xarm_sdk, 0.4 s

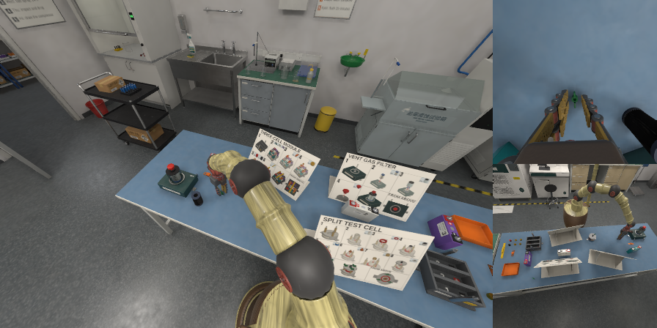R 562 488 30, 0 -1 -100, -86 52 -1, 28. Base. Camera 56 217 921, 65 15 -75, 22 -97 0
arm.set_servo_cartesian([562.0, 488.2, 30.3, -179.7, -0.1, -121.0])
arm.set_gripper_position(180)
base.move(0.0, 0.0, 0.0)

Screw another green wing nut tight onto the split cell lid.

arm.set_servo_cartesian([562.4, 488.0, 30.8, -179.6, -0.1, -121.0])
arm.set_gripper_position(0)
base.move(0.0, 0.1, 0.0)
